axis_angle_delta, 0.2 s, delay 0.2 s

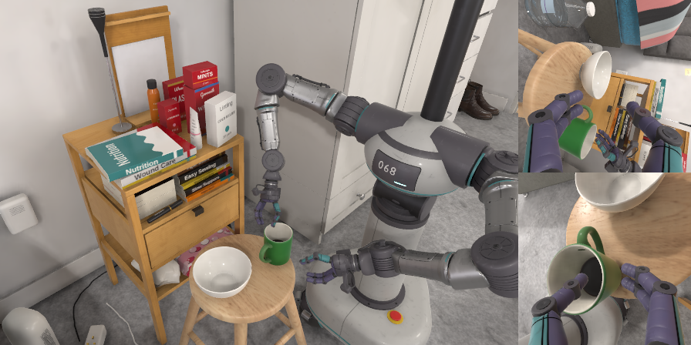R 276 -244 555, 49 36 -80, 18 -93 -31, 31, tips 0 -21 96, 8 21 97, -8 21 97. L 355 -38 600, 56 -74 -37, 23 -30 93, 40, tips 0 26 96, 8 -25 97, -8 -25 97. Camera 836 271 1270, -58 -57 -58, -71 70 2

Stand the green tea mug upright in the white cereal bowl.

right position: 0.4 0.5 -2.9; gripper: 1.6; thumb: 0.0 0.8 0.0; index: 0.0 -0.8 0.0; middle: 0.0 -0.7 0.0
left position: 0.0 0.0 0.0; gripper: 4.1; thumb: 0.0 0.0 0.0; index: 0.0 0.0 0.0; middle: 0.0 0.0 0.0
